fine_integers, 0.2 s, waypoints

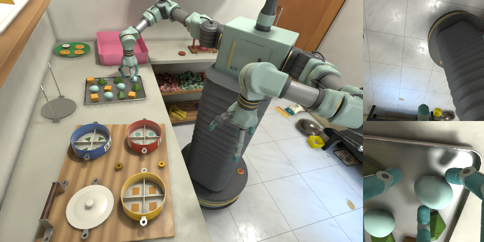R 174 -633 35, 0 0 -100, -44 90 0, 59, tips 0 -38 146, 32 19 147, -32 19 147. L 438 113 238, 0 0 -100, 0 -100 0, 142, tips 0 82 147, 71 -41 147, -71 -41 147. Base. Camera 940 176 732, -64 -34 -69, -55 83 10
17415,-63299,3523,-7128,30580,-58,5867,0,-3777,14645,3203,1874,14651,-3205,1876,14651,43832,11301,23752,-31398,0,33,14210,0,8202,14656,7110,-4104,14653,-7110,-4103,14653,0,0,0

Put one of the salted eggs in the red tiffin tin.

17412,-63260,3236,-7110,30578,-73,5827,0,-3769,14679,3186,1891,14676,-3189,1893,14676,43836,11323,23754,-31409,-1,13,14210,0,8202,14656,7110,-4104,14653,-7110,-4103,14653,12,-27,7
